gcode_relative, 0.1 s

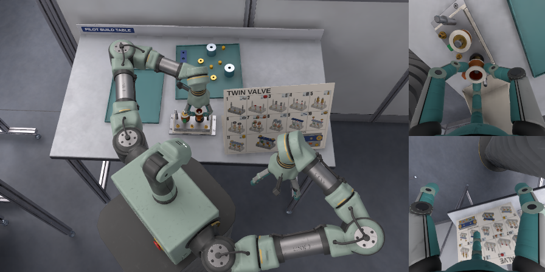R 356 -141 289, 0 0 -100, 0 100 0, 142, tips 0 -82 147, 71 41 147, -71 41 147. L 385 308 111, -1 0 -100, 68 73 -1, 33, tips 0 23 146, 22 -13 146, -21 -12 146. Base. Camera -85 -329 1436, 28 36 -89, 77 -64 -2

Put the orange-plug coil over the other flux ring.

T2 G91 G1 X-0.2 Y0.2 Z-7.2 A0.0 B0.0 C0.0 S18.4
